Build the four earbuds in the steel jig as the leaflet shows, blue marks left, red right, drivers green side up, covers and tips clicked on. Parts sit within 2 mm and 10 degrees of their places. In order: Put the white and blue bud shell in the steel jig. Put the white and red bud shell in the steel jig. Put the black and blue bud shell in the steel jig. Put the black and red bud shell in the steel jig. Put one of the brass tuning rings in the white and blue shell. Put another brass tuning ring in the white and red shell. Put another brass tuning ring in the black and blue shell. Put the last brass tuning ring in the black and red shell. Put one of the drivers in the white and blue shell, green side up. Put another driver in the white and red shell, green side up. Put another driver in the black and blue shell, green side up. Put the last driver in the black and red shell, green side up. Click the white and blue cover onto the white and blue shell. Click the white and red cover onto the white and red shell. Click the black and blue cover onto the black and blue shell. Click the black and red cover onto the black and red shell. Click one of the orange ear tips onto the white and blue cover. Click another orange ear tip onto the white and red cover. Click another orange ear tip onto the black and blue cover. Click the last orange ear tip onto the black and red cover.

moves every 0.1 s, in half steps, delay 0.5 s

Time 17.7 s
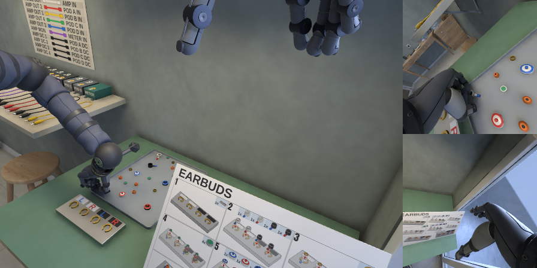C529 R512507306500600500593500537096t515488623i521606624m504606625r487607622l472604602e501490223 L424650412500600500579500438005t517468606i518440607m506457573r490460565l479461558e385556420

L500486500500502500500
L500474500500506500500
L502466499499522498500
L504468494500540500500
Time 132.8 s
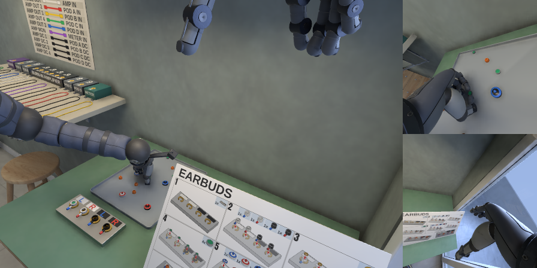C529 R512507306500600500593500537096t515488623i521606624m504606625r487607622l472604602e501490223 L460652431500600500512500401006t518468606i518438607m507456574r490459566l479461560e384585402

L500498500t500496500i500505500
L499498498i501505500
Lt500502500i500501499
Lt500500499i500502498m500500499r500500499l500500499
Lm500500497r500500497l500500498
Li500502499l500500497
Lm500500497r500500497
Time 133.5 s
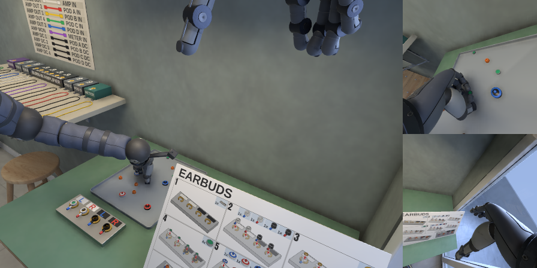C529 R512507306500600500593500537096t515488623i521606624m504606625r487607622l472604602e501490223 L460652431500600500512500401001t518465606i518442608m507456574r490459566l479461560e384585402

Lm500500497l500499498
Lt500498500i500502500r500499498
L500498500l500499499
L500486500e500490509
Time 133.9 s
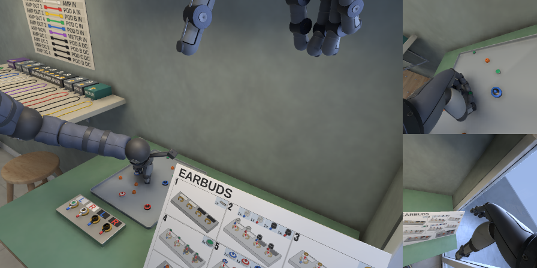C529 R512507306500600500593500537096t515488623i521606624m504606625r487607622l472604602e501490223 L460652431500600500512500401001t517466606i519443607m507456573r490459564l479461559e384585402

L499470498
L490456487
L474452470
L454464446
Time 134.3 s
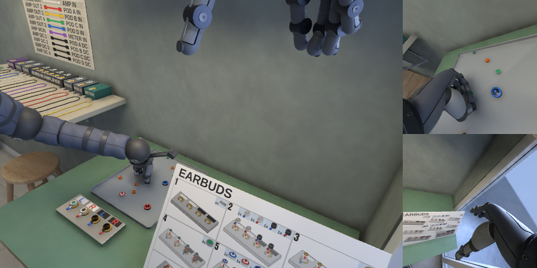C529 R512507306500600500593500537096t515488623i521606624m504606625r487607622l472604602e501490223 L460652431500600500512500401001t517466606i519443607m507456569r490459561l479460556e384584402

L438478429
L432490421e445486500
L431494419
L431498419
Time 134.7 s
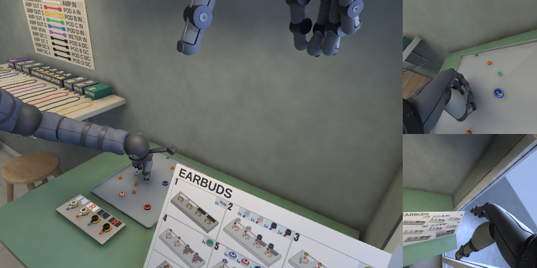C529 R513507306500600500593500537096t515488623i521606624m504606625r487607622l472604602e501490223 L459645429500600500512500401001t517466607i518443608m507456569r490458561l478460556e380581405

L429498420
L428498418
L431498419e464496488
L442502430
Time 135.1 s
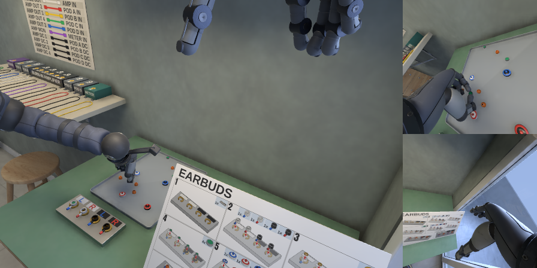C529 R512506306500600500593500537096t515488623i521606624m504606625r487607622l472604602e501490223 L445640414500600501512501401001t517466607i518443608m507456569r490458561l478460555e369578405

L453504444
L468510462
L481514478
L491512491
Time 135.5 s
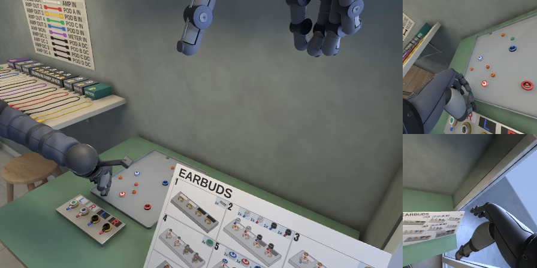C529 R512507306500600500593500537096t515488623i521606624m504606625r487607622l472604602e501490223 L430640396500600500512500401001t517466607i518443608m507456569r490458561l478460555e359577402

L499508498
hold
hold
hold
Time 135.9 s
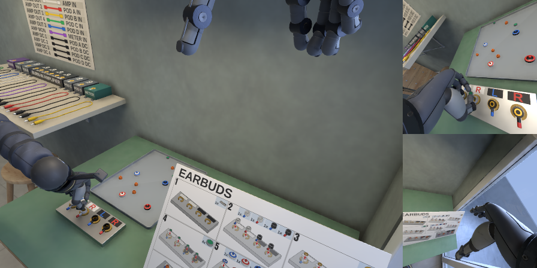C529 R512507306500600500593500537096t515488623i521606624m504606625r487607622l472604602e501490223 L421641386500600500512500401001t517466607i519443608m507456569r490458561l478460555e355578399

hold
hold
hold
hold
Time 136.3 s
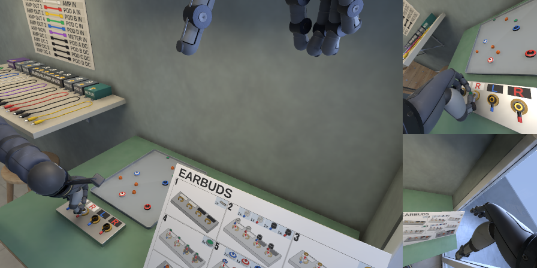C529 R512507306500600500593500537096t515488623i521606624m504606625r487607622l472604602e501490223 L421642385500600500512500401001t517466607i519443608m507456569r490458561l478460555e355579399

L498506501
L496514500
L497514499
L498510501
L500506500
L500504500
L500504500
L500504500
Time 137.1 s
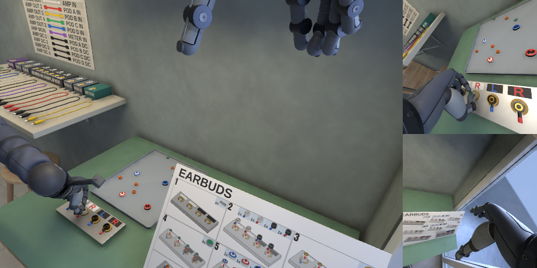C529 R512507306500600500593500537096t515488623i521606624m504606625r487607622l472604602e501490223 L420644385500600500512500401001t517466607i519443608m507456569r490458561l478460555e355579398

L499504498
L499504498
hold
hold
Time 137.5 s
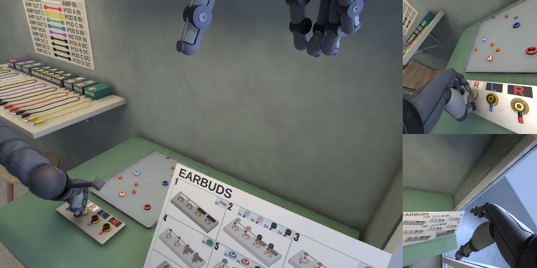C529 R512507306500600500593500537096t515488623i521606624m504606625r487607622l472604602e501490223 L421645385500600500512500401001t517466607i519443608m507456569r490458561l478460555e355579398

hold
hold
hold
L500500500
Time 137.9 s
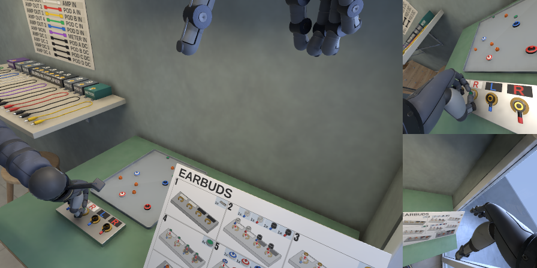C529 R512507306500600500593500537096t515488623i521606624m504606625r487607622l472604602e501490223 L421646385500600500512500401001t517466607i519443608m507456569r490458561l478460555e355580398

L500498500t499500500i500501500
Lt500502500i500498500
Lt500504501i499497500
Lt500503500i499495500m500500501r500500501l500500501
Lt500501500m500500502r500500502l500500502
hold
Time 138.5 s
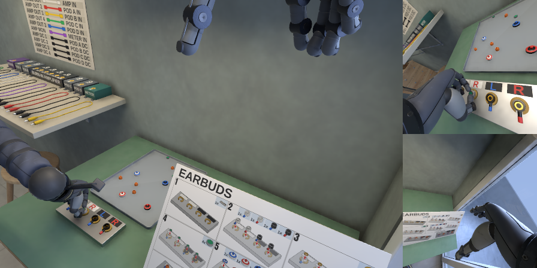C529 R512507306500600500593500537096t515488623i521606624m504606625r487607622l472604602e501490223 L420646385500600500512500401001t517466607i519443608m507456569r490458561l478460555e355580398

Li500499500m499500502r500500502l500500502
L500498500m499500502r499500502
L500486500m500500502
L503474503m500500502r500500502
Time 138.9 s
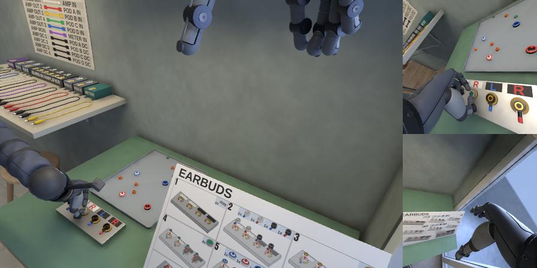C529 R512507306500600500593500537096t515488623i521606624m504606625r487607622l472604602e501490223 L420646385500600500512500401006t517469607i518440608m507456569r490459561l478460556e355580398

L521472517m500500502r500501501l501501501
L540476535r500501501e526494519
L560486550500502500500r500501501
L573496559
L576502562498504501500
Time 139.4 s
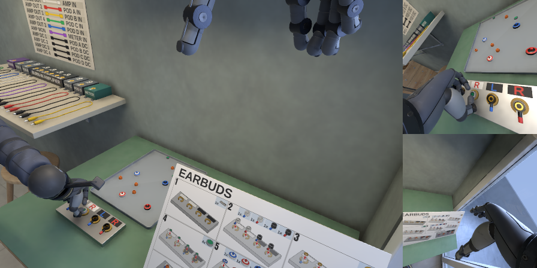C529 R512507306500600500593500537096t515488623i521606624m504606625r487607622l472604602e501490223 L421643385500600500512500401006t517468607i518438608m506456573r490459565l478460558e355579398

L576502562
L574502563500504500500
L576504562e552508509
L576504562501504497500
